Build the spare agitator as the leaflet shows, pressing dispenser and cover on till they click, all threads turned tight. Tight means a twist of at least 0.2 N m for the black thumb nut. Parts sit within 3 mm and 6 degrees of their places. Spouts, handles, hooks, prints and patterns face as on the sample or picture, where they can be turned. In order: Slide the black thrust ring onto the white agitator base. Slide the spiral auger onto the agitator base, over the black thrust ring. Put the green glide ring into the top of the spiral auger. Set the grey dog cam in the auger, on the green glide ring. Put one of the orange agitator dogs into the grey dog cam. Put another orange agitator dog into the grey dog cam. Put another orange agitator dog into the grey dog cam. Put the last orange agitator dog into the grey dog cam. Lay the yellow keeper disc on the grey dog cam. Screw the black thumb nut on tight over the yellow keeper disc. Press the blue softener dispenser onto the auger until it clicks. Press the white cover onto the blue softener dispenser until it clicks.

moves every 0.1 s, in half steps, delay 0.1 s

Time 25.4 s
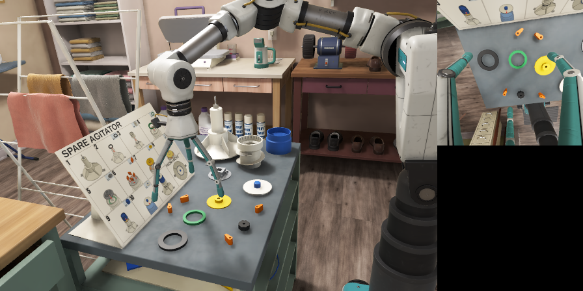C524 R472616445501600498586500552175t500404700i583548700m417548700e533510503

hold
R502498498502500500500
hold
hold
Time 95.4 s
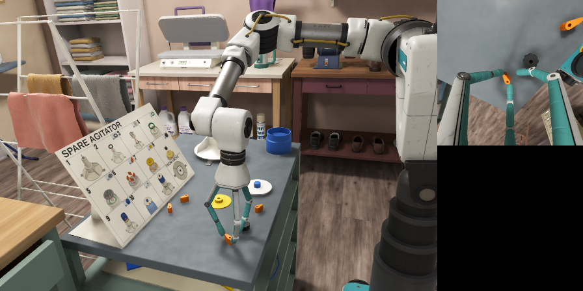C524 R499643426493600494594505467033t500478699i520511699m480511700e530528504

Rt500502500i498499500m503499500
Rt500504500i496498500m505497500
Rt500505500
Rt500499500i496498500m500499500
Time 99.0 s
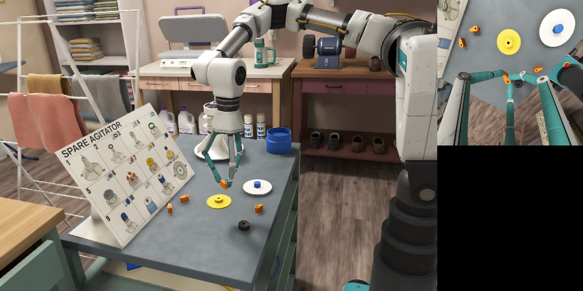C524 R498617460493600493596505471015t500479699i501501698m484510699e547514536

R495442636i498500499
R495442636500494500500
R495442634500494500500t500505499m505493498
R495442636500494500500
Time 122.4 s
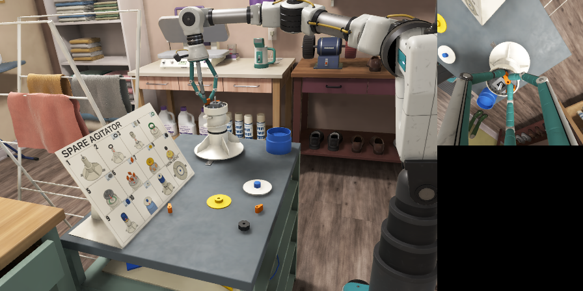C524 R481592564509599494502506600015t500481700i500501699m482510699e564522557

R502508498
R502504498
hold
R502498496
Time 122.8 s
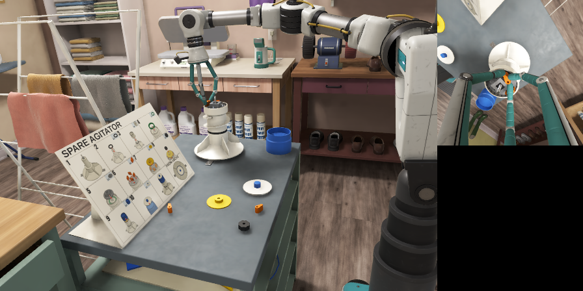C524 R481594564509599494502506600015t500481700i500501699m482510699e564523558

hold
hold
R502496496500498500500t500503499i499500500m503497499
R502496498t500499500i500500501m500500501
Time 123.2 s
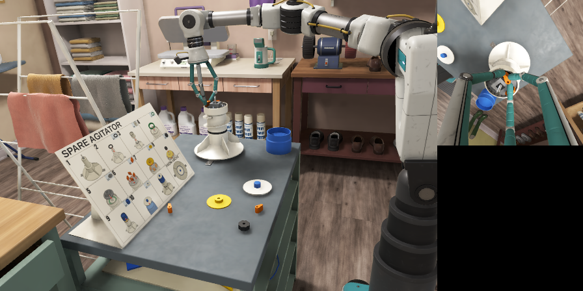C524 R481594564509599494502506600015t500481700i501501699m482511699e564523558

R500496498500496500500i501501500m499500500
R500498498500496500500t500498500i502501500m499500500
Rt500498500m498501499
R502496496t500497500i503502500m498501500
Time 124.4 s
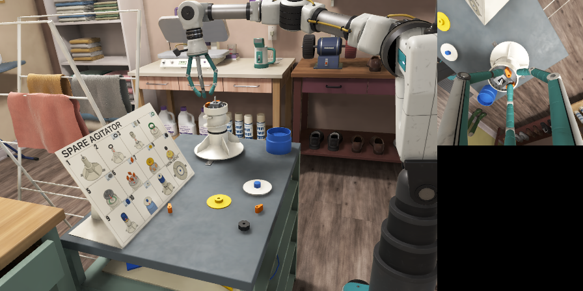C524 R481586564509599494500506600034t500477700i520511699m479512700e564520556

R502480496
R502490496
hold
hold
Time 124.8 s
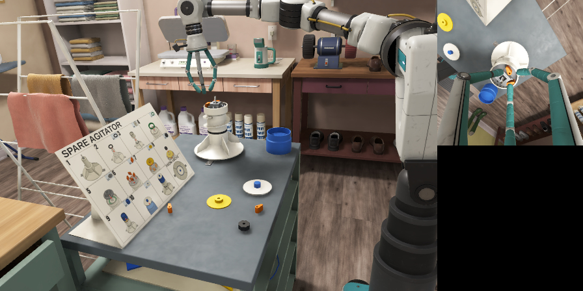C524 R481583564509599494500506600034t500477700i520512699m479512700e563518556

hold
R501496488
R498496474
R491502449
R485508425502500502500e489500491
R478522400502504504500e489498489
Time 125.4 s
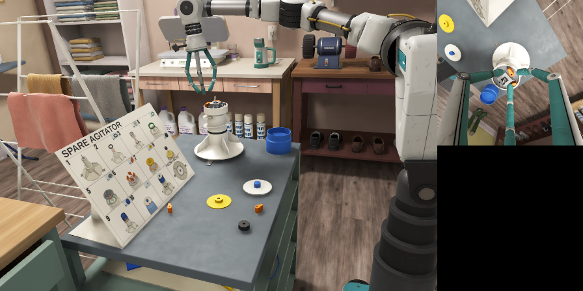C524 R480583560509599494500506600034t500477700i520512699m479512700e563518555

R476534382502506504500e485506487
R474546372502510506500e481514487
R475554368502510506500m501500500e473518482
R473558368501512508500
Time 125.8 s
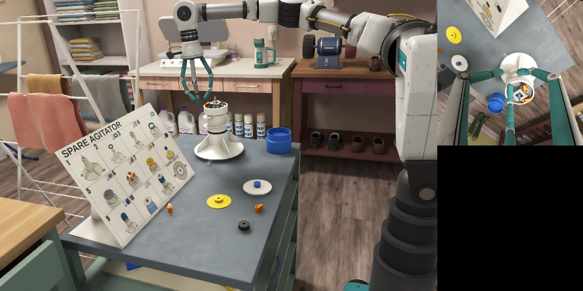C524 R475589542506600495503505600034t500477700i520512699m479512700e560518553

R475558368501512508500
R475562368499512508500
R473562368499510508500
R473562368499510508500
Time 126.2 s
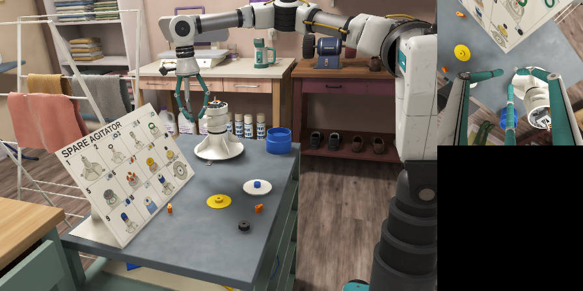C524 R470599521502600496509504599034t500477700i520512699m480512699e554521548

R473560368501510508500
R473560368501512508500
R473560368501512508500
R473560368501510508500e448526432
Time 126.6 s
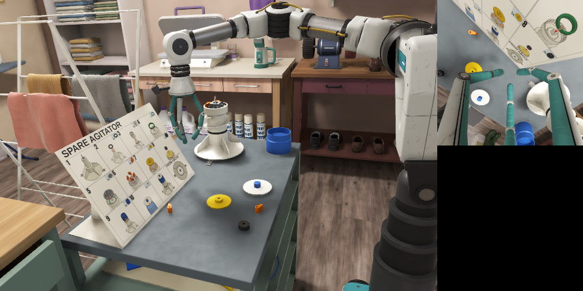C524 R466608503498600497514504599034t500477700i520512699m480512699e548524542

R474560370499510508500e449526428
R474560372499510508500
R476560376499510508500
R477552390
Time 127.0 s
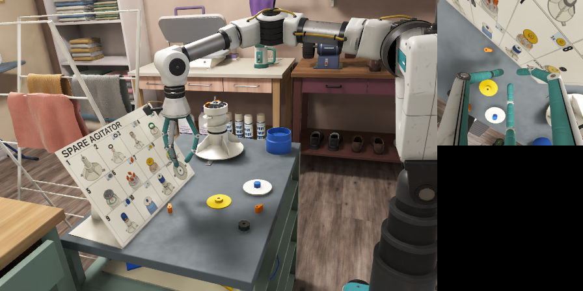C524 R461618482494600497520504598034t500477700i520512699m480512699e540528531

R480542406500504504500
R486530431500502502500
R491520453
hold
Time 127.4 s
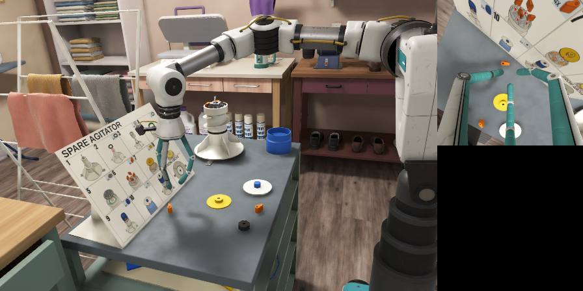C524 R457627465492600498523504597034t500477700i520512699m480512699e533533518

hold
hold
R502498496
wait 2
R502508498
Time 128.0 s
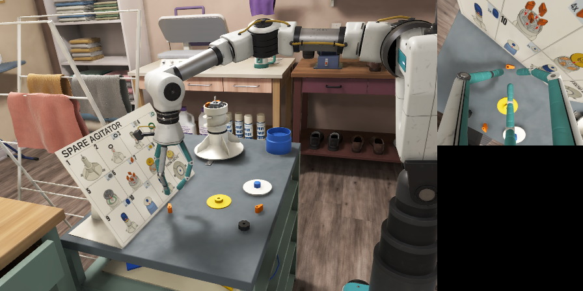C524 R457628463492600497523505597034t500477700i520512699m480512699e533534517

R500520498
R500542498
R500560498
R502566498
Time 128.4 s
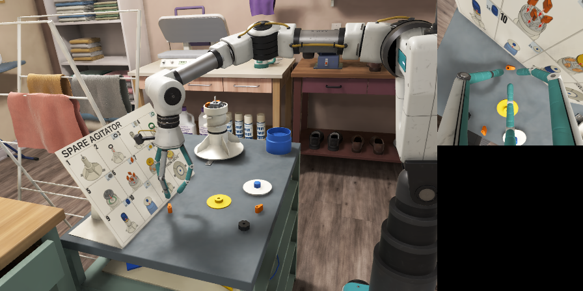C524 R457633463492600497523504597034t500477700i520512699m480512699e532537516

R502560498
R502544498
R502528498
R500514498
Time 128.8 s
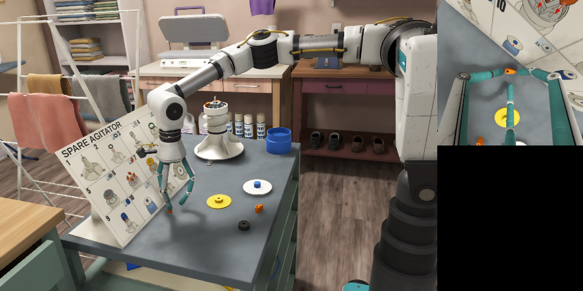C524 R457642463492600497523505597034t500477700i520512699m480512699e532542515

hold
hold
R502498498t500503500i498499500m502498500
Rt500505500i496498500m504497500
Rt500505500m504497500
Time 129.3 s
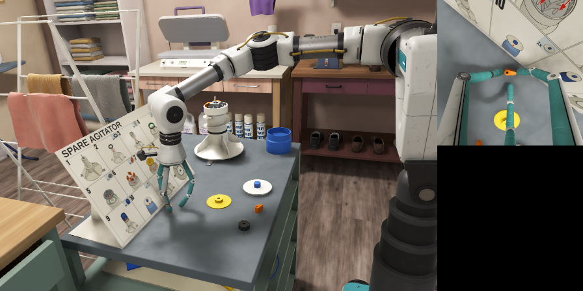C524 R457643463492600497523505597031t500478700i519511699m481511699e532543515

Rt500501500i501500500m504498500
Ri501500500m504498500
Rm504498500
Rm504498500
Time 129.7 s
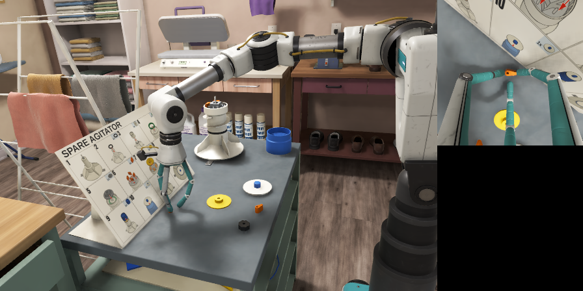C524 R457643463492600497523505597027t500480700i520512700m486508699e532543515

Rm504498500
Rm504497500
Rm504497500
Rm504497500
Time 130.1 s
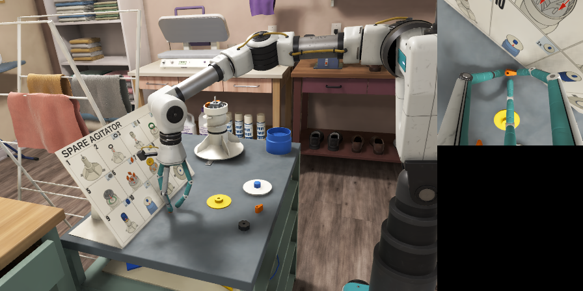C524 R457643463492600497523505597023t500480700i520512700m491505699e532543515

Rm504498500
Rm504498500
Rt500505498i495496498m504498498
Rt500507498i492495498m505497497
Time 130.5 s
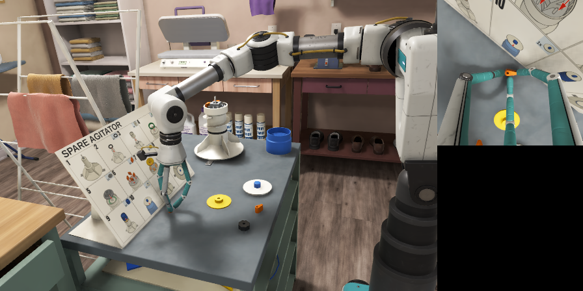C524 R457643463492600497523505597019t500480700i520512700m496502699e532543515

hold
Ri493494498
Rt500504499i495494498m502499499
Ri496495498m501500499
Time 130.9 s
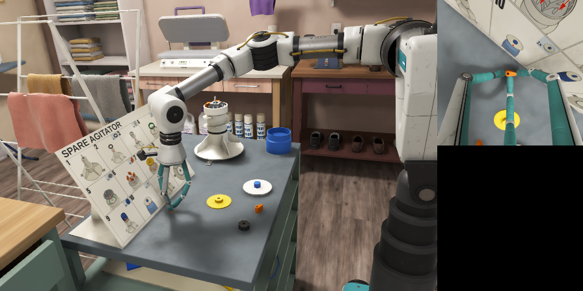C524 R457643463492600497523505597015t500482699i518512699m498501698e532543515

Rm501500500
hold
R502494498
R502488498
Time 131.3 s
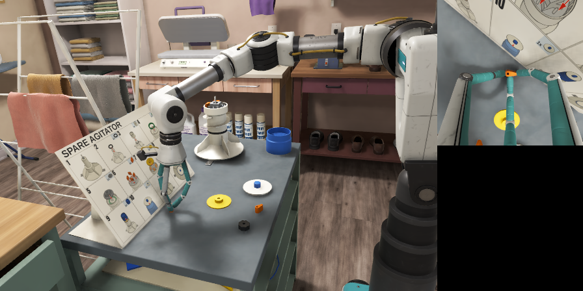C524 R457643463492600497523505597015t500482699i518512699m498501698e532543515

R502476498
R500464498
R502450500
R504436504
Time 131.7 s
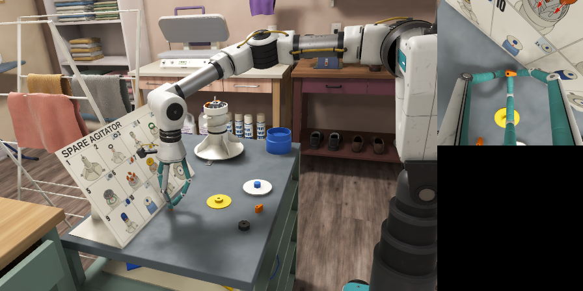C524 R457639463492600497523505597015t500482699i518512699m498501698e532540516

R511428519500504500500
R521424541500508500500e521448545
R534424568502514500500
R544426591502520500500
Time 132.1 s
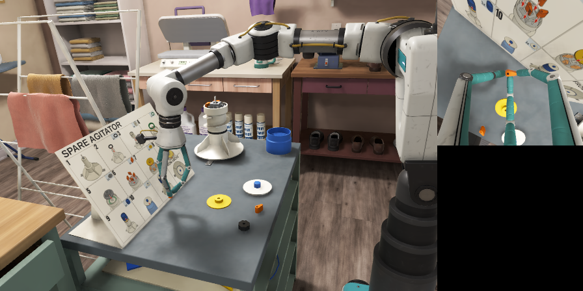C524 R458628467491600498526505597015t500482699i518512699m498501698e535532523

R551430606502526500500
R555432614502530500500i496494498m502499499
R555432616502534500500
R555432614502534500500
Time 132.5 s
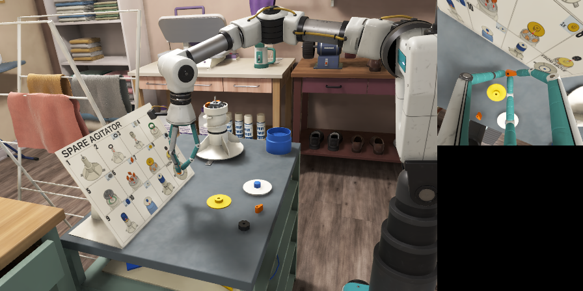C524 R465618482490600500537504593015t500482699i518512699m498501698e542525534

R555432614502534500500
R555434614502534500500e577462573
R555434614502534500500e580462567
R555432614502534500500
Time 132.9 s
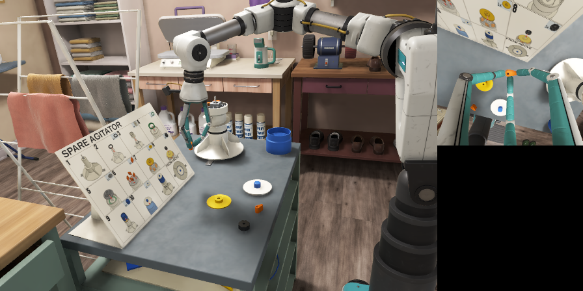C524 R475607504490599503556504583015t500482699i519511699m499501698e558516550

R557434614502534500500
R557434614504534502500
R555434614504534502500
R555432614504534502500
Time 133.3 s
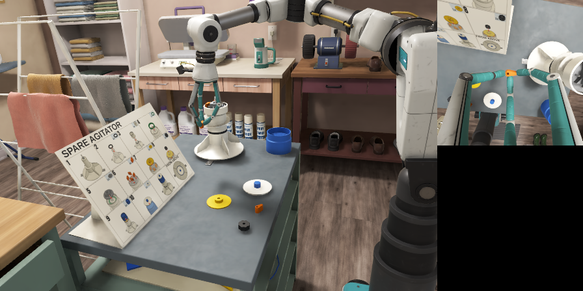C524 R483596523489599505571504571015t500482699i519511699m499501698e572512560

R555432614502532502500e583484542
R555434614502534502500
R553436610502530502500
R548440599502526502500
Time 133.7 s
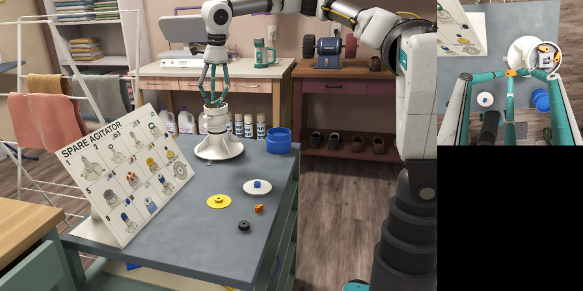C524 R491587540489599508581504558015t500482699i519511699m499501698e583510565

R541452585502518502500
R534468568502512502500
R525490548502508500500
R516514531
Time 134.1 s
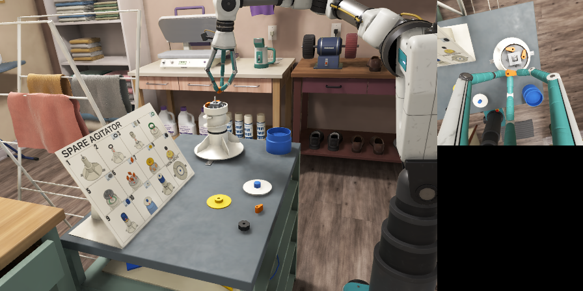C524 R498579555488599510588506548015t500482699i519511699m499501698e593510570

R509534515
R504548504e504516506
R502548500
R502542498
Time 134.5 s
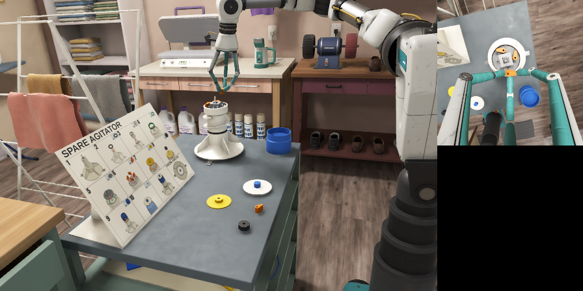C524 R500583559489599510588505546015t500482699i519511699m499501698e595512571

R502528498
hold
R502504496
hold
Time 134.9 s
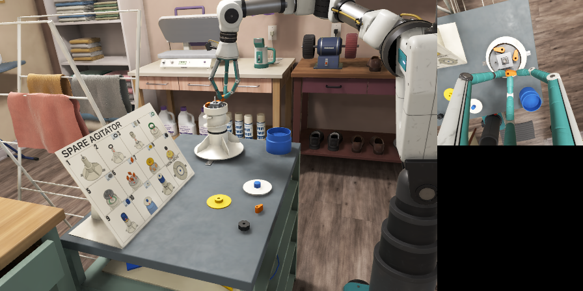C524 R500589560489599511588505546015t500482699i519511699m499501698e595513571

hold
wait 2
R500500498498502500500
R500502498498504500500
R500506498496504500500
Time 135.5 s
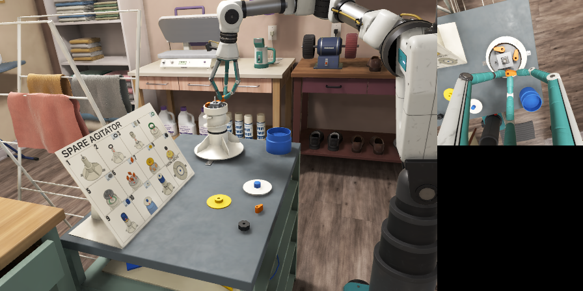C524 R500590559489599510589505546015t500482699i519511699m499501698e595513572

R500508498498504500500
R500510498t500503499i494495498m502500499
R500510498
R500510498
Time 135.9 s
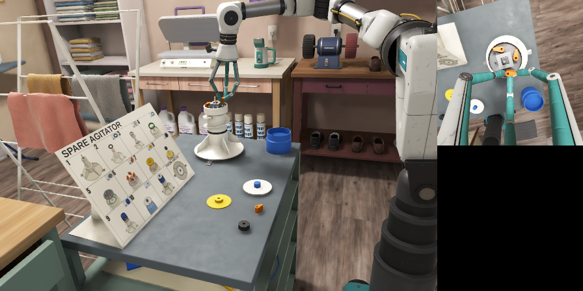C524 R500591559489599509590505544015t500482699i518511699m499501698e595514572

R502510496
R502510496
R502508496
hold
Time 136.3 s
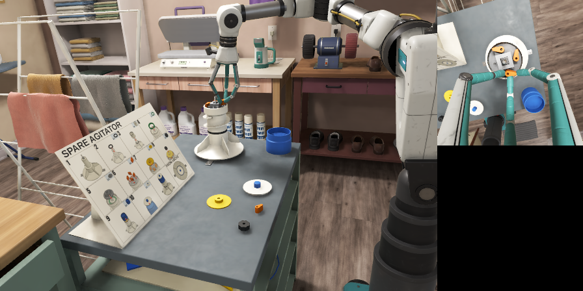C524 R500594559489599509590506544015t500482699i518511699m499501697e595515572

R502502498
hold
hold
hold
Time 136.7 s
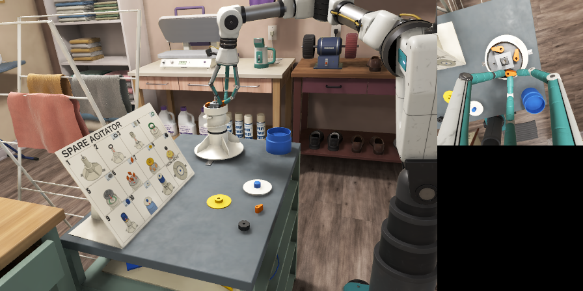C524 R500594560489599509590506544015t500482699i518511699m499501697e595515572

hold
R502496496500496500500t500502500i497498500m501500500
R504496498500492500500t500499500i500500501m500500501
R504496498500488500500i501500500m499501500
R504496500500488500500t500498500i501500500m498501500
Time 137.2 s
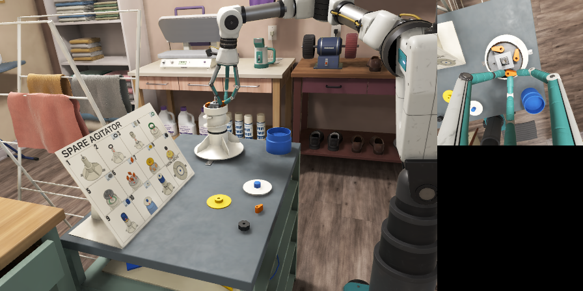C524 R500594560489599509589505546017t500481699i519512700m498501698e595516572

R504496498t500498500i502501499
R504496498500494500500t500497500i503501500m497502500
R504492498t500497500i503502500m495503500
R502484498t500499500i501500500m489506501
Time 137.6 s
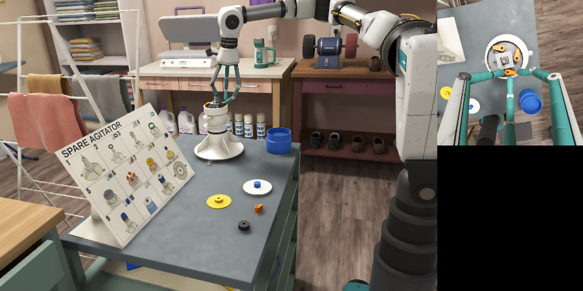C524 R500594560489599508586505550021t500478699i521513699m496503698e596516572

R500472498m487507501
R500462496i498498500m489506501
R502452496i497498500
R502446496
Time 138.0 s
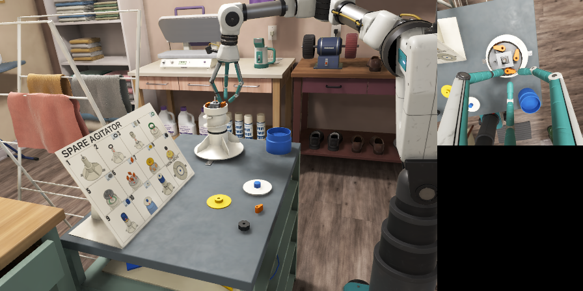C524 R500590560489599508586506551033t500477699i521512699m482511699e596515572

R502452498
R500464498
R500478498
hold
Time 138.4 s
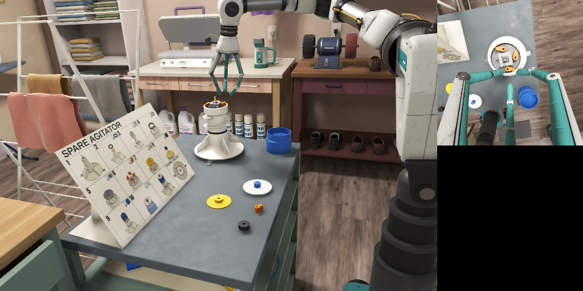C524 R500584560489599508586506551033t500477699i519511699m481511699e596513572

hold
hold
hold
R505498488e500494498
R506498474i501500500m499500500
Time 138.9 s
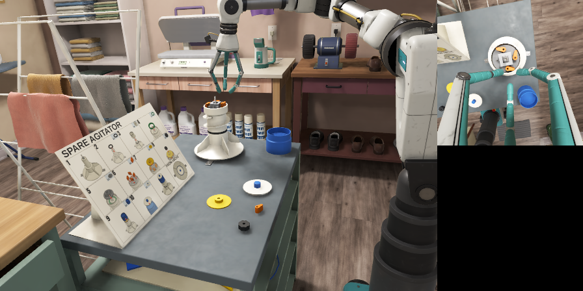C524 R500583560489599508586505551033t500477699i519511699m481511699e596512572

R511504453500502500500
R515512431t500499500i501501500m499501500
R520528409500506500500
R523542391498508500500t500498500i501501500m499501500
